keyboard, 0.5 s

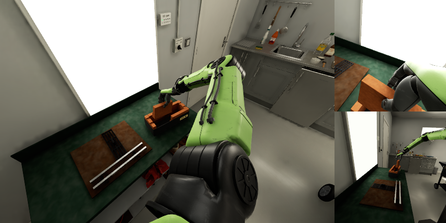R -28 562 630, -26 95 -19, -68 -4 73, 19, tips 17 29 124, 21 64 126, 4 62 125, -13 60 122. Base. Head -60 45. Camera 828, 0 70 71, 100 0 0

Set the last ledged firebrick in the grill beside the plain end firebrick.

> f52 x15
